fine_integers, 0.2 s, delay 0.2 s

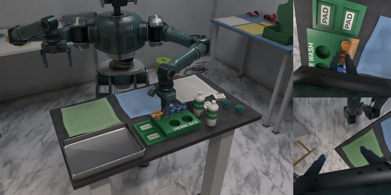R 289 -301 1025, 0 1 -100, 0 100 1, 110. L 516 208 867, 0 1 -100, -94 -35 0, 21. Base. Camera 1494 45 1575, -84 6 -54, 8 100 -1
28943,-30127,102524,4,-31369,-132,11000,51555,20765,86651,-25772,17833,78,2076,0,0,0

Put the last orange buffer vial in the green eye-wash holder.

28940,-30128,102524,4,-31369,-133,11000,51555,20765,85805,-25767,17828,75,1503,-22,-17,4
